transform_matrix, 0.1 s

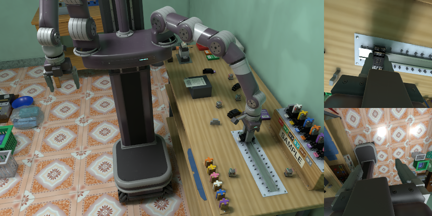R 306 -278 324, 0 0 -100, 0 -100 0, 94. L 469 502 29, 0 0 -100, 100 -1 0, 28. Base. Camera 1293 -14 985, -75 11 -65, 17 99 -3
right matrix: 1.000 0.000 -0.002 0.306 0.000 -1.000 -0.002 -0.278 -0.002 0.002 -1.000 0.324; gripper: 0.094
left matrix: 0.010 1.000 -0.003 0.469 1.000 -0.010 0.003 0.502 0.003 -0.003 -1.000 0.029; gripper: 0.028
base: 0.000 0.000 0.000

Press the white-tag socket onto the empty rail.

right matrix: 1.000 0.000 -0.002 0.306 0.000 -1.000 -0.001 -0.278 -0.002 0.001 -1.000 0.324
left matrix: 0.009 1.000 -0.003 0.470 1.000 -0.009 0.003 0.502 0.003 -0.003 -1.000 0.030; gripper: 0.000
